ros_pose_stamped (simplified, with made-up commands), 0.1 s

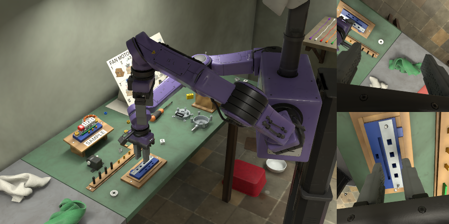R 555 46 890, 0 0 -100, 90 -43 0, 29. L 489 235 1239, 0 0 -100, 0 100 0, 94. Base. Camera 254 1236 1916, 13 -82 -55, -99 -15 -1
right_pose: {position: {x: 0.5552, y: 0.0459, z: 0.8896}, orientation: {x: -0.846, y: -0.533, z: 0.001, w: 0.002}}
right_gripper: {position: 0.0295}
left_pose: {position: {x: 0.4885, y: 0.2355, z: 1.2390}, orientation: {x: 0.000, y: -1.000, z: 0.000, w: 0.000}}
left_gripper: {position: 0.0940}
base: {forward: 0.0000, left: 0.0000, turn_left: 0.000}

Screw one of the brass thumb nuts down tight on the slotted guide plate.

right_pose: {position: {x: 0.5552, y: 0.0409, z: 0.9034}, orientation: {x: -0.846, y: -0.534, z: 0.002, w: 0.002}}
left_pose: {position: {x: 0.4885, y: 0.2354, z: 1.2391}, orientation: {x: 0.000, y: -1.000, z: 0.000, w: 0.000}}
